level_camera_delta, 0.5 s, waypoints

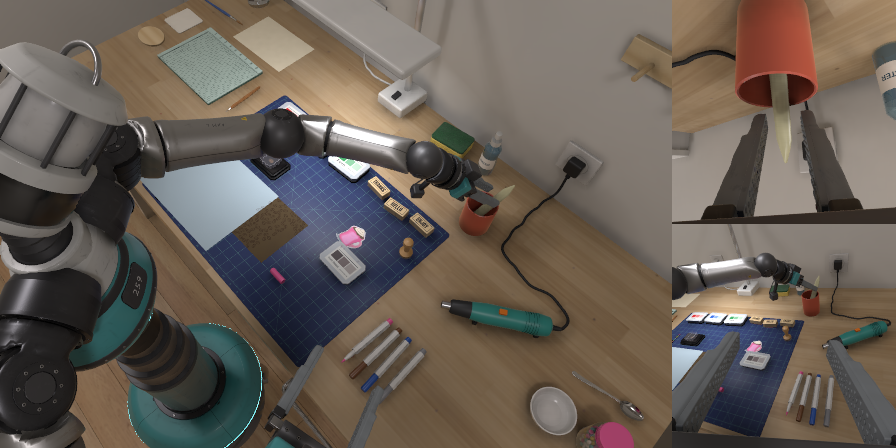R 11 624 152, 41 34 85, 83 26 -50, 80. L 332 863 594, 74 66 11, -16 1 99, 30. Camera 975, 0 86 52, 100 0 0

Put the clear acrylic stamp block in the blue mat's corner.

R500500500 L501499500500501501508
